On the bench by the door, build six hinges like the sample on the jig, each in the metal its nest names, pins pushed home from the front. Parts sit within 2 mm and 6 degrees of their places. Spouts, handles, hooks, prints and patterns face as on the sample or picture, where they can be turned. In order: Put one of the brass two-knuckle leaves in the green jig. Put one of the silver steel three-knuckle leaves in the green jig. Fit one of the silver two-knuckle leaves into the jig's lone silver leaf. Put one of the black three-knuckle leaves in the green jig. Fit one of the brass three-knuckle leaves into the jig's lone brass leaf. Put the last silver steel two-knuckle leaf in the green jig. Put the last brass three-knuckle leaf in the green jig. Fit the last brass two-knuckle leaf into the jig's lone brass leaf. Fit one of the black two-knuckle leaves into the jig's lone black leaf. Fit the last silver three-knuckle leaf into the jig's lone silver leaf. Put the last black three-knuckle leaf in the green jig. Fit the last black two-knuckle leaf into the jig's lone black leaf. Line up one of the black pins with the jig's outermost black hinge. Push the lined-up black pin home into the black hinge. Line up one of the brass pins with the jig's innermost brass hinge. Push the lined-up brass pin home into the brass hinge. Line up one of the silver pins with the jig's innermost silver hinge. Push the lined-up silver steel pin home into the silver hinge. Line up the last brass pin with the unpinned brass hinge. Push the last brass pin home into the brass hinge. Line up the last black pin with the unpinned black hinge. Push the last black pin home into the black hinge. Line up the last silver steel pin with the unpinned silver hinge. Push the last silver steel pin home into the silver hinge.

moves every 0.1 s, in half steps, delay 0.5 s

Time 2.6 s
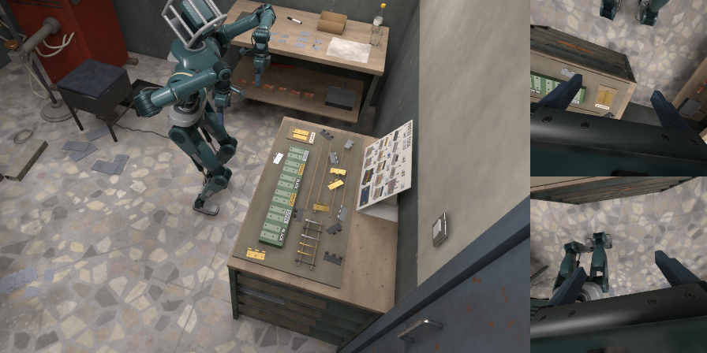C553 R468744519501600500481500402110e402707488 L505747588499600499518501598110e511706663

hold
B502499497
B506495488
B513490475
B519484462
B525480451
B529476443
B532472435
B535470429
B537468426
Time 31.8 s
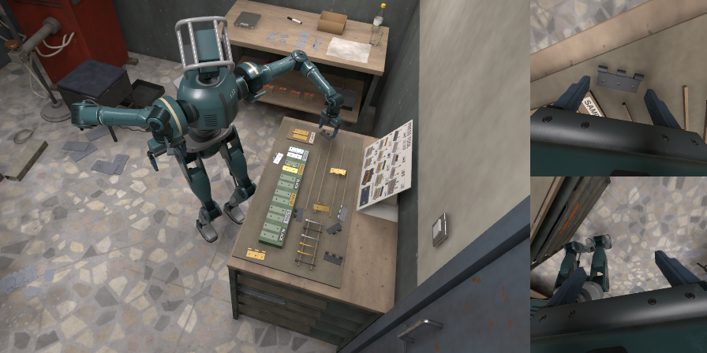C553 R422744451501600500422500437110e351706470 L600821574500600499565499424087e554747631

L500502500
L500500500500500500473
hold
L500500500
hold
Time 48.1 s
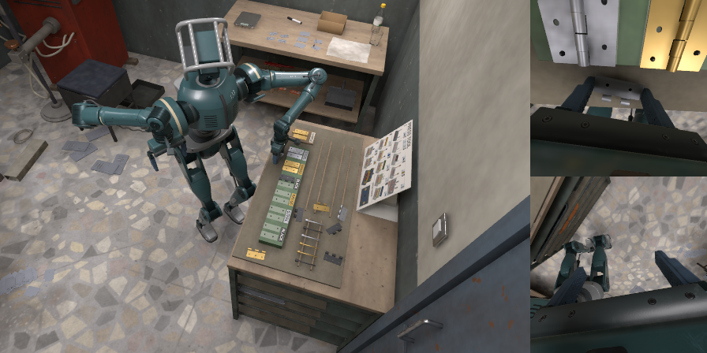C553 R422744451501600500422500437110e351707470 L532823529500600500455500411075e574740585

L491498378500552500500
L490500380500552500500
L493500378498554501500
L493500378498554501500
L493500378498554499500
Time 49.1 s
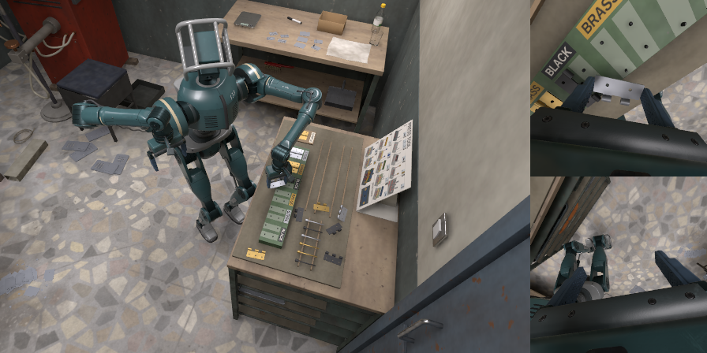C553 R422744451501600500422500437110e351707470 L527814472499600500403499477075e559739534

L500510454499520498500
L502506478499510498500
hold
hold
hold
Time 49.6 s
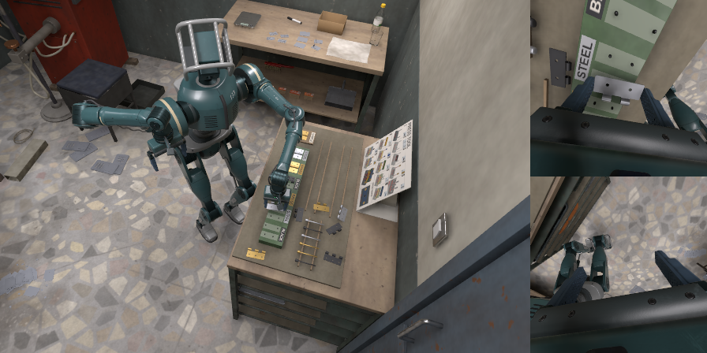C553 R422744451501600500422500437110e351707470 L525815443499600501402499522075e537747514

hold
L502504499
L503508497500498500500
L502510499
L500508500
L500506500
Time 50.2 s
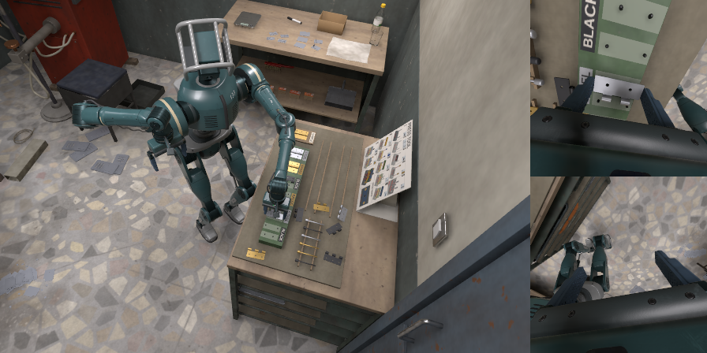C553 R422744451501600500422500437110e351707470 L525816438500600500404500529075e534748512

L500508500
L502508501
L502506501500500500511
hold
hold
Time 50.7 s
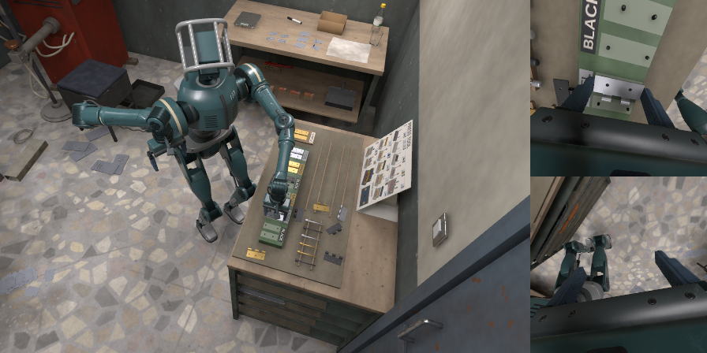C553 R422744451501600500422500437110e351707470 L525818438500600500404500528075e533750511

hold
hold
L500502500
hold
hold
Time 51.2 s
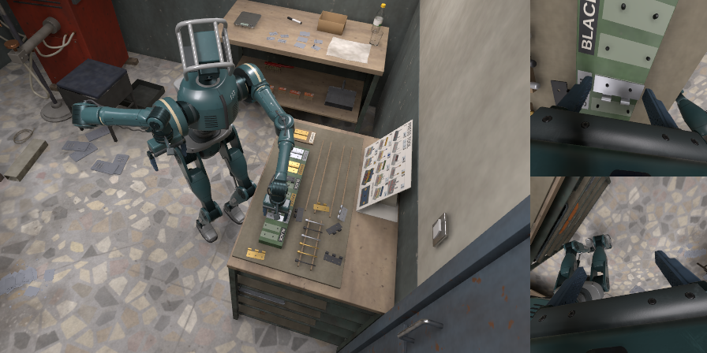C553 R422744451501600500422500437110e351707470 L525819438500600500404500528086e533750511

L500496500
L500488500
L500466500
L500446500
L500438500
L498442499
L498460499
L500478500
hold
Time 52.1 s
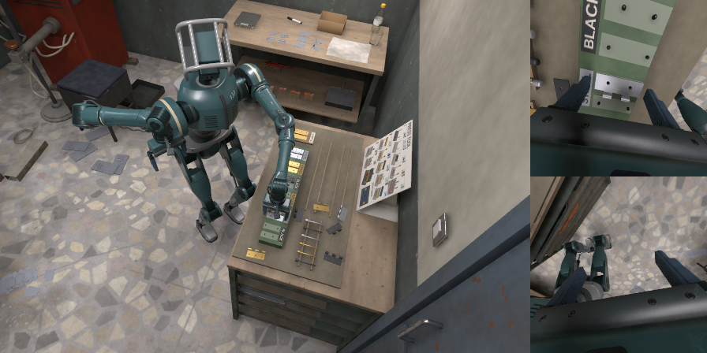C553 R422744451501600500422500437110e351707470 L525814438500600500404500528086e534746512

L500498500
hold
hold
L500500500
B502497500
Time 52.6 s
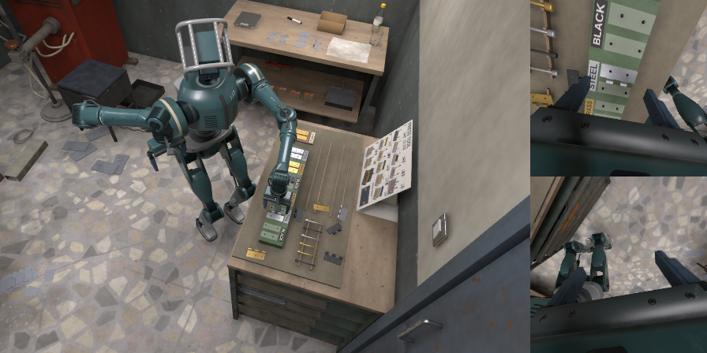C553 R422744451501600500422500437110e351707470 L525803438500600500404500528086e534742512

B505492499
B509488498
B512484497
B514481496
B516477496
B519474495
B521471495
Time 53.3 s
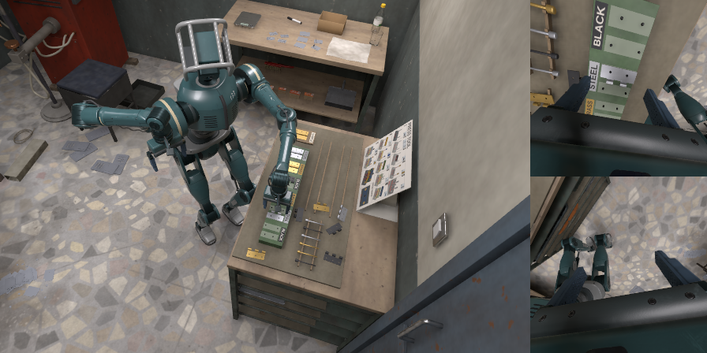C553 R421744449501600499422500437110e350707467 L524803435500600500404500528086e533742509

B523469495
B524467494
B526465493
B527463493
B527462494
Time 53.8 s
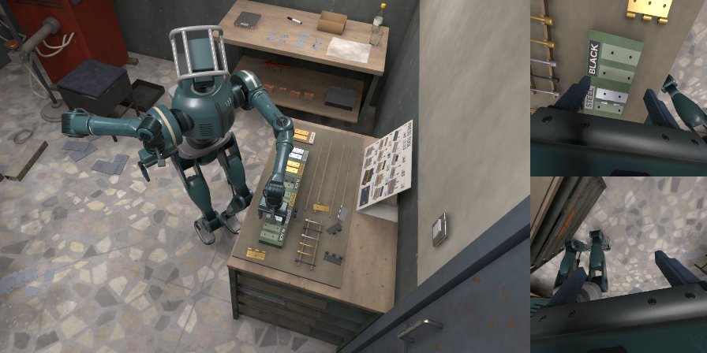C553 R416744435501600500421500438110e344707453 L519803419500600500404500530086e528742492

B527461494
B528461493
B528462493
B528463493
B526464493
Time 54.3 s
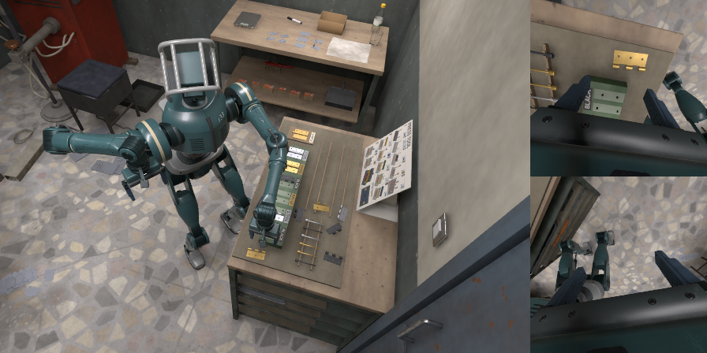C553 R407744412501600500420500440110e336707433 L510803395500600500405500532086e521742466

B525465494
B524467494
B522469495
B520472495
B518475496
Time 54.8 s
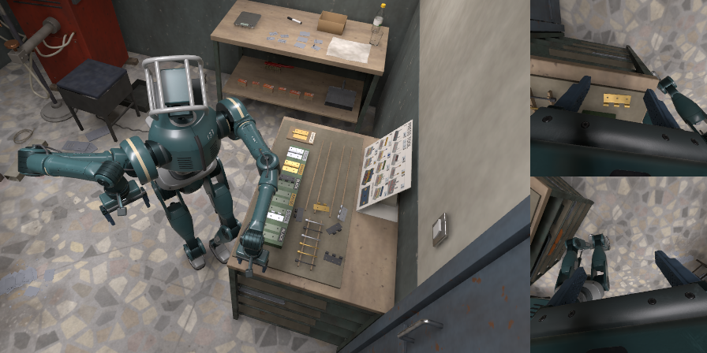C553 R397744388501600500418500442110e326707411 L499803368500600500406500534086e512742440

B516478496
B514482497
B511486497
B508489498
B505493499
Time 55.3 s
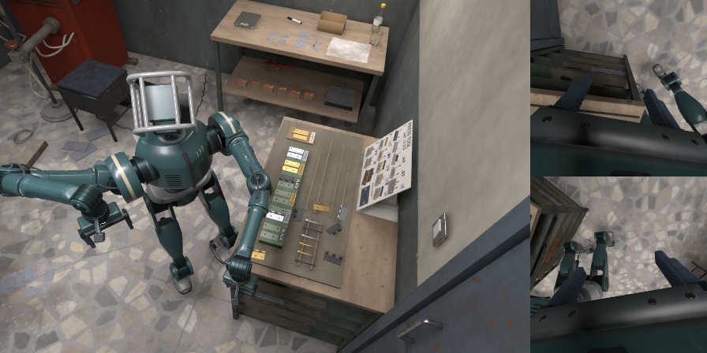C553 R388744369501600500417500444110e318707394 L489803347500600500407500536086e504742419

hold
hold
hold
hold
hold
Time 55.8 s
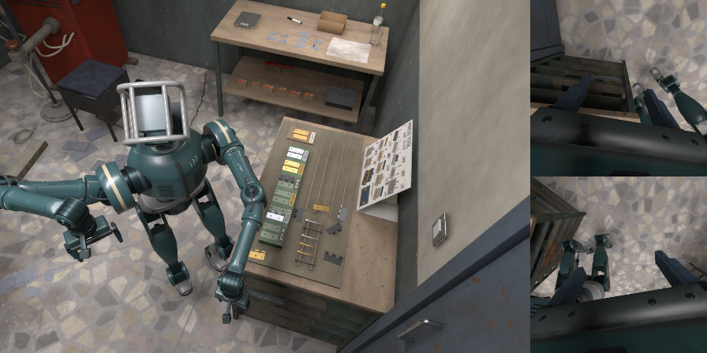C553 R383744360501600500417500445110e315707386 L485803337500600500407500537086e501742410

hold
hold
L502500507
L506500518500498500500
L516500541500496500500
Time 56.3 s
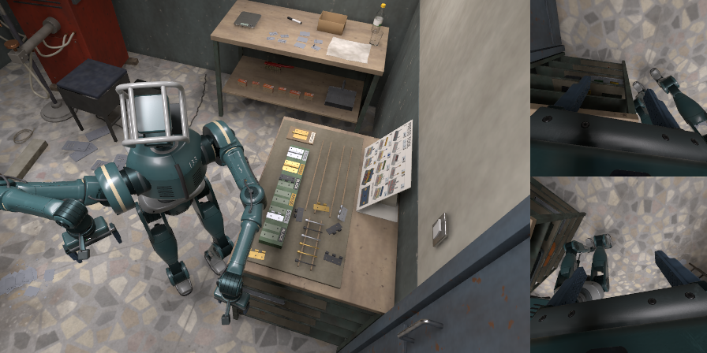C553 R383744360501600500417500445110e315707386 L485803336500600500407500537086e501742410

L523500568500494500500
L532500591500492500500
L536498607500492500500
L538500613500490500500
L538500615500490500500
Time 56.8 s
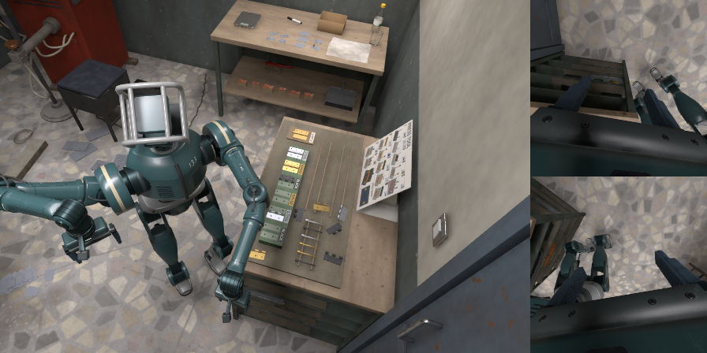C553 R383744360501600500417500445110e315707386 L486803341500600500407500536086e507740413

L538502615501490502500
L537506613501490502500
L535524602502492501500
L529544586502494501500
L520564559502496501500e519522544
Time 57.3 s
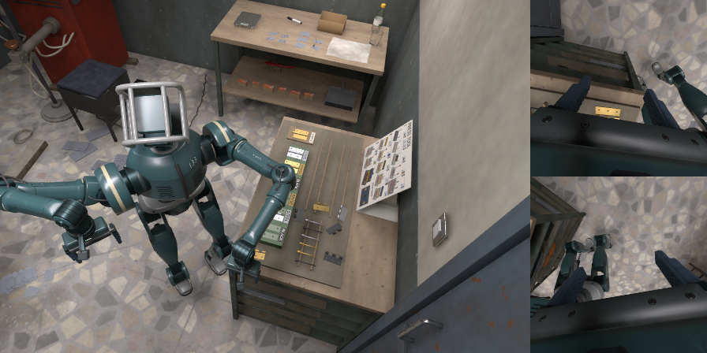C553 R383744360501600500417501445110e315707386 L496803369500600499404501528086e532735435

L510572534
L505554514
L501532502
L501512498
hold
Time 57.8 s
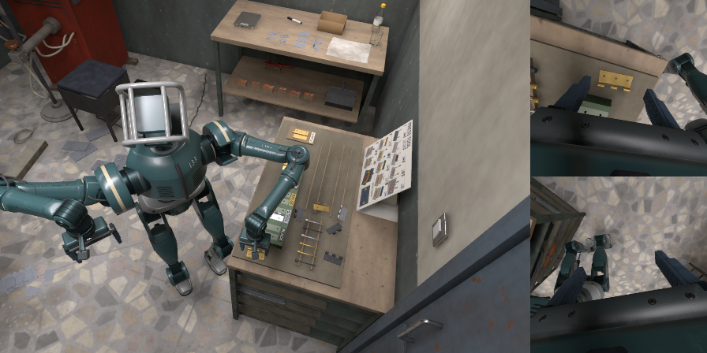C553 R383744360501600500417500445110e315707386 L504812394499600499402499521086e543738456

hold
L500500500500498500500
hold
L502506501e499494496
L502512501501500498500e499500496
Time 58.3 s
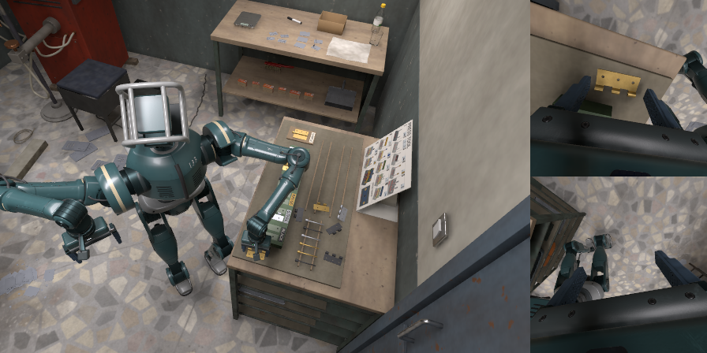C553 R383744360501600500417500445110e315707386 L504820395499600500402499521086e543742456

L502522501e498510493
L499530502e499514496
L500524500
L500516500
L500508500
hold
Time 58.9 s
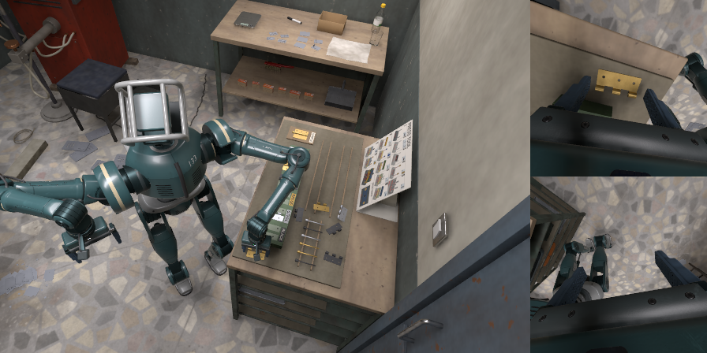C553 R383745360501600500417500445110e314707385 L505822395500600500402500521086e543743455

L500500500500500500475
hold
hold
hold
hold
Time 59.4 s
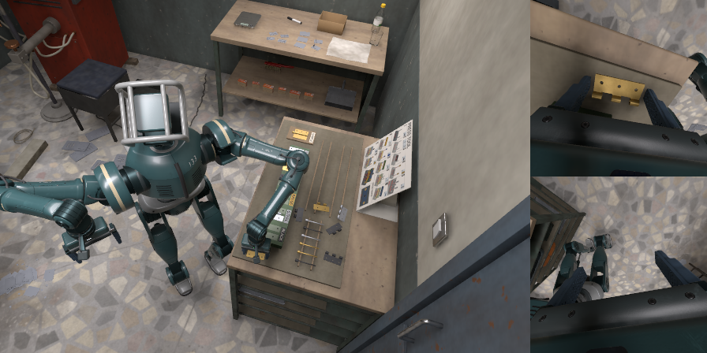C553 R383744360501600500417500445110e314706386 L505826396500600500402500521086e543744454

hold
L500492500500498500500
L501478502500496500500
L505456512500486500500
L508440523500474500500
L515450537500456500500
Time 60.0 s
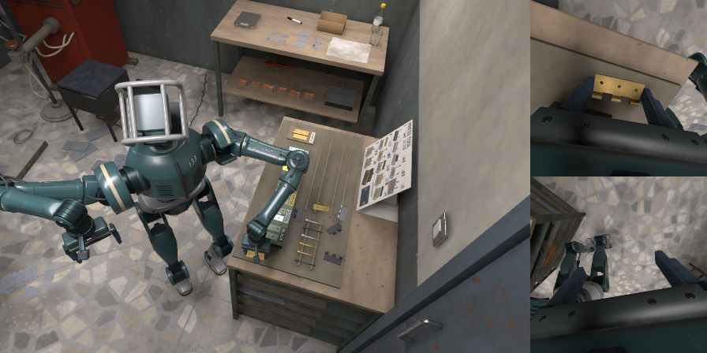C553 R383744360501600500417500445110e314706386 L505827396500600500402500521075e543744454

L522470551500438500500
L525488562500426500500
L528496567500420500500e511496577
L527500569500418500500e507498583
L527500569500418500500e500504579
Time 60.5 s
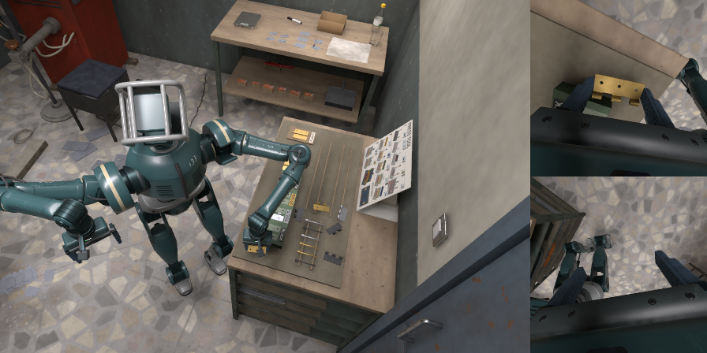C553 R383744360501600500417500445110e314706386 L507816400500600499400500500075e545739462

L527500569500418500500
L528500567500418500500
L527502569502418501500
L527500569502418501500
L527498569500418500500
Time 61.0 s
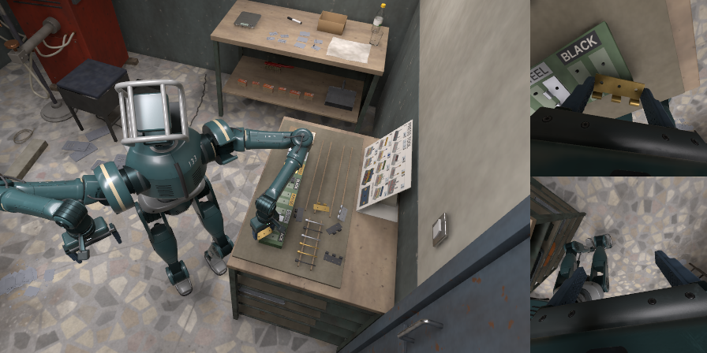C553 R383745360501600500417500445110e314707385 L514814418500600499426499432075e547739483

L527500569500420500500
L527500569500418500500
L528500567502418501500
L528500567502418501500
L527500569500418500500e443514574
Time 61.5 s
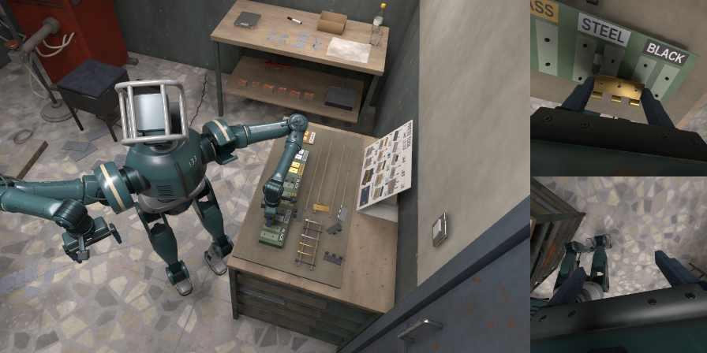C553 R383744360501600500417500445110e314706385 L522814437500600499495499400075e543743508

L525504569500420500500e439522569
L524506564500424500500e444516556
L522508551500436500500e454510542
L516510541502450501500
L510506525501470498500
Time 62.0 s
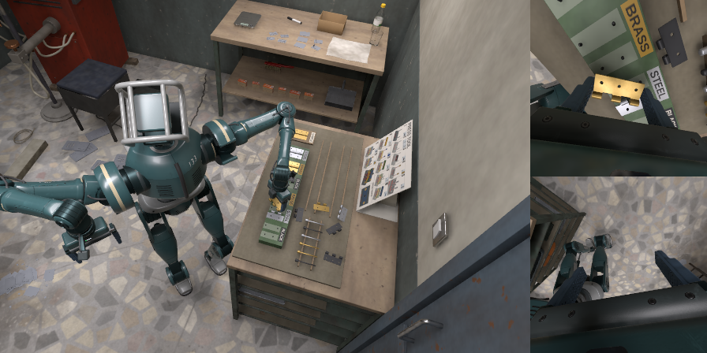C553 R383744360501600500417500445110e314707386 L529814456500600499567500425075e530746530

L505502514500486500500
hold
hold
hold
L500500500
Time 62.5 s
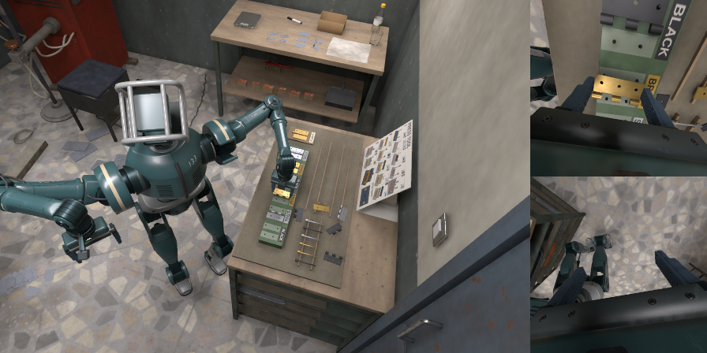C553 R383744360501600500417500445110e314706385 L535816469500600499595500470075e518749542

hold
L502502501
L502506501
L500506500
L500506500
L500508500
L500508500
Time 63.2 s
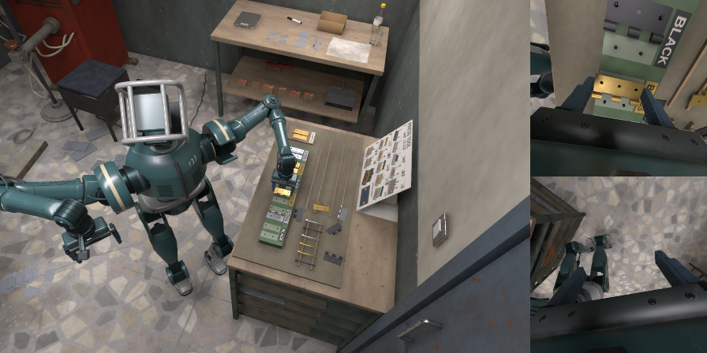C553 R383744360501600500417500445110e314706385 L535816469500600499596500472075e517750542

L500506500
L500506500500498500511
hold
hold
hold
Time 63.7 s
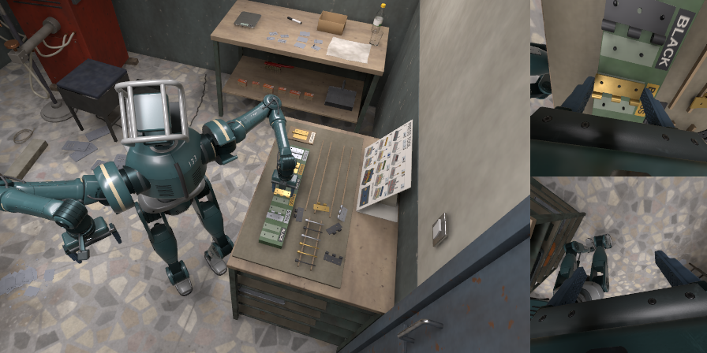C553 R383744360501600500417500445110e314706385 L535818469500600499596500472075e518749542

hold
hold
L504488499502504501500
L513478497502512501460
L533474492499528502460
L553478489499544504460
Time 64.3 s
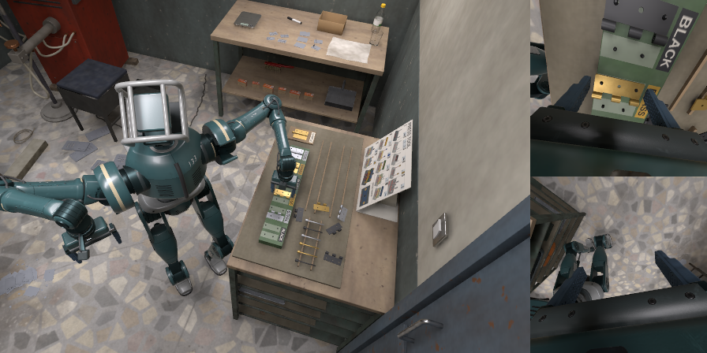C553 R383744360501600500417500445110e314706385 L535819469500600499596500473086e518749542

L573488482500562506460e538498466
L590496480500576508460
L597498478498584508465
L597500478498586508500
L597502478496584509500
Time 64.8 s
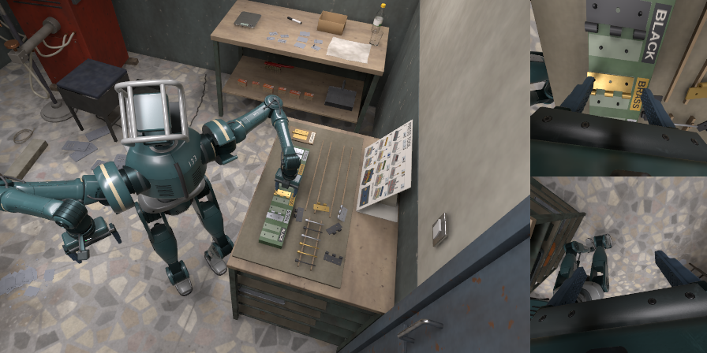C553 R383744360501600500417500445110e314706385 L542814468498600500589501454067e521748539

L594506479494580509500
L581518482494570507500
L564526486495556505500
L541522492497536503500
L519510497500518500500
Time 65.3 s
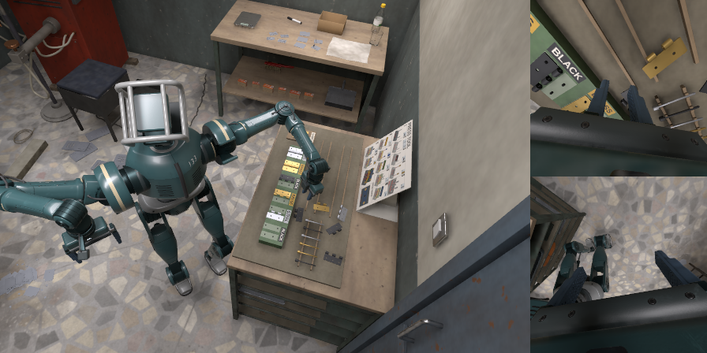C553 R383744360501600500417500445110e314706386 L567814462491600502533505406023e534745524

L506502500
hold
L500500500498500499500
L500500500
hold
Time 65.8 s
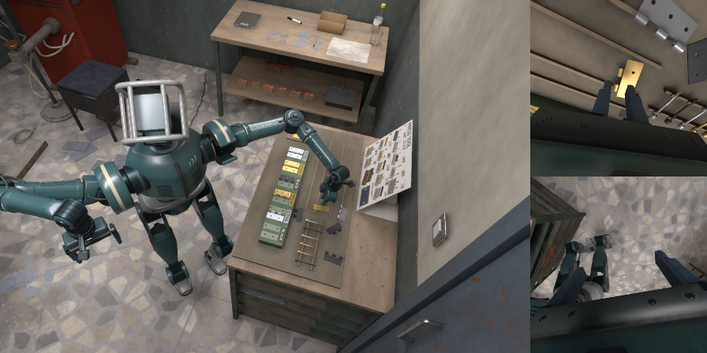C553 R383744360501600500417500445110e314706385 L582818459487599504489502401023e541744511

hold
L499504502
L499512504
L497522503
L496530501
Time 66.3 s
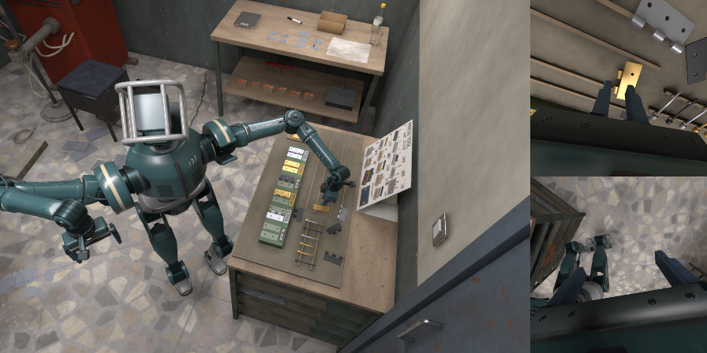C553 R383744360501600500417500445110e314706385 L582818459488599503489502401023e541744512

L498524499
L498514499
L498506501
L499502502
hold
L501500498500500500477
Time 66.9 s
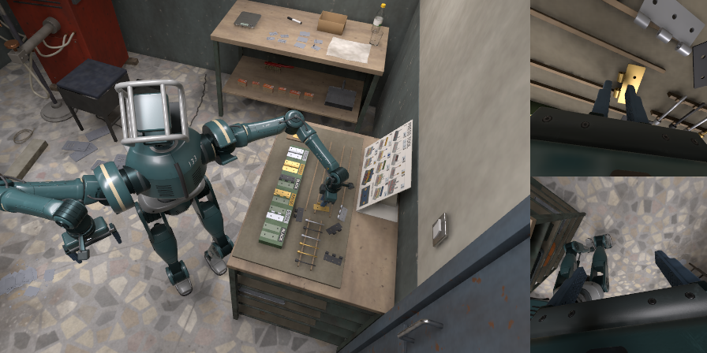C553 R383744360501600500417500445110e314706385 L582823459487599503489502401023e541745511

L501500498
hold
hold
hold
hold
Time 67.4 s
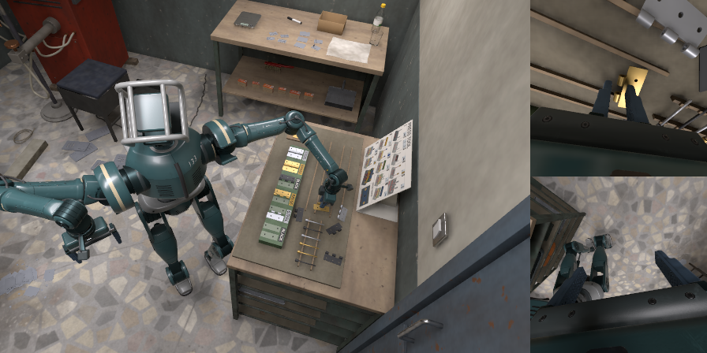C553 R383744360501600500417500445110e314706385 L582824459488599503489502401023e541745511

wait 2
L498492501
L496482501
L481462501499502498500
L462446504499504496500
L433450509499506496500
L413466510497510495500
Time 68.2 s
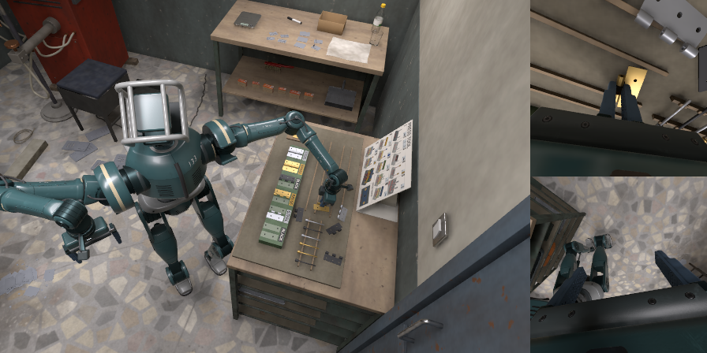C553 R383744360501600500417500445110e314706385 L582824459488599503489502401010e541745511

L400484511497512495500e455512563
L393496513497510495500e454520558
L393500513498510493500
L396502512498512493500
L409508509499510496500
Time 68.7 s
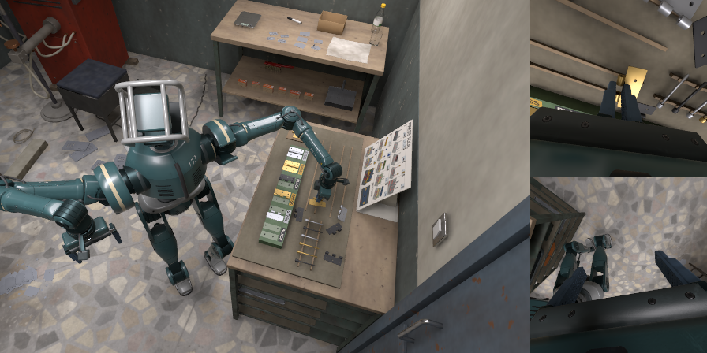C553 R383744360501600500417500445110e314706385 L571813461491600502485501401010e535745524

L428512508499508498500
L455512505499504498500
L479506503498502499500
L491502502
hold
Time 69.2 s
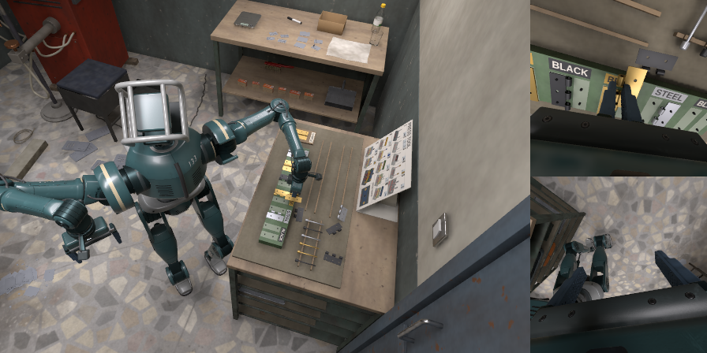C553 R383744360501600500417500445110e314706385 L543812464499600500475500403010e524748537

hold
L500502500
L498504499500502500500
L498504499
L500504500
